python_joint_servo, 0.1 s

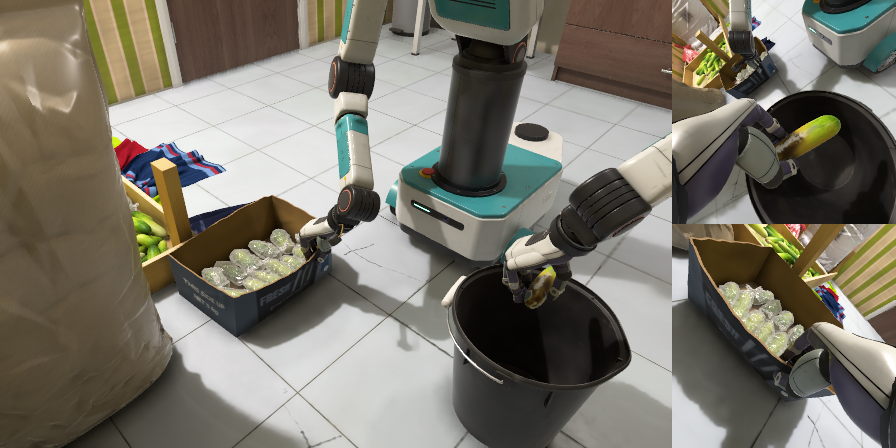R joints 32 11 -54 68 -18 -86 133, 424 -142 108, 0 0 -100, 25 -97 0, 7, tips 15 42 121, 21 63 123, 4 65 123, -12 64 120, -27 75 108. L joints 55 80 -74 108 92 -44 -70, 386 353 321, -8 25 -97, -3 97 25, 23, tips 14 -24 121, 20 -63 123, 4 -61 123, -12 -59 119, -28 -59 108. Torso joints 23. Camera 1021 514 883, -57 -56 -60, -70 71 0
right.servo_j([0.557, 0.199, -0.948, 1.185, -0.305, -1.498, 2.319])
right.gripper.move(0.007)
right.move_thumb(0.015, 0.042, 0.121)
right.move_index(0.021, 0.063, 0.123)
right.move_middle(0.004, 0.065, 0.123)
right.move_ring(-0.012, 0.064, 0.120)
right.move_little(-0.027, 0.075, 0.108)
left.servo_j([0.967, 1.394, -1.294, 1.885, 1.601, -0.769, -1.220])
left.gripper.move(0.023)
left.move_thumb(0.014, -0.024, 0.121)
left.move_index(0.020, -0.063, 0.123)
left.move_middle(0.004, -0.061, 0.123)
left.move_ring(-0.012, -0.059, 0.119)
left.move_little(-0.028, -0.059, 0.108)
torso.move(0.023)

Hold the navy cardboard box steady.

right.gripper.move(0.000)
right.move_thumb(0.016, 0.044, 0.120)
right.move_index(0.021, 0.061, 0.122)
right.move_middle(0.004, 0.063, 0.122)
right.move_ring(-0.012, 0.063, 0.119)
left.servo_j([0.925, 1.301, -1.308, 1.750, 1.588, -0.735, -1.274])
left.gripper.move(0.009)
left.move_thumb(0.019, -0.055, 0.109)
left.move_index(0.020, -0.045, 0.118)
left.move_middle(0.004, -0.057, 0.121)
left.move_ring(-0.012, -0.056, 0.118)
